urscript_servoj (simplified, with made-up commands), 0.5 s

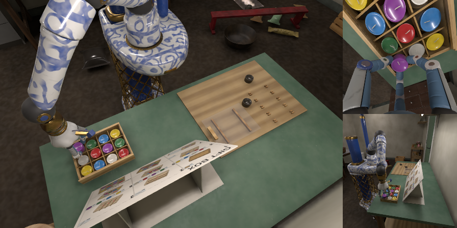R joints 37 53 -26 94 32 40 -19, 348 -414 830, 0 -1 -100, 50 -86 1, 33, tips 0 -25 146, 21 12 146, -20 12 146. Torso joints 568. Base. Camera 754 -242 1511, -46 25 -85, 47 88 0
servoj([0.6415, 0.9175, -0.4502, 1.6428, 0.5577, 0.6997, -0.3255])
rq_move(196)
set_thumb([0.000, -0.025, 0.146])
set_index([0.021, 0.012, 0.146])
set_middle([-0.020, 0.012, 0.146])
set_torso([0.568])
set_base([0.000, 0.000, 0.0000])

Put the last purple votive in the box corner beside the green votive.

servoj([0.6431, 0.9173, -0.4496, 1.6440, 0.5583, 0.6977, -0.3270])
rq_move(191)
set_thumb([0.000, -0.028, 0.146])
set_index([0.023, 0.013, 0.146])
set_middle([-0.022, 0.013, 0.146])
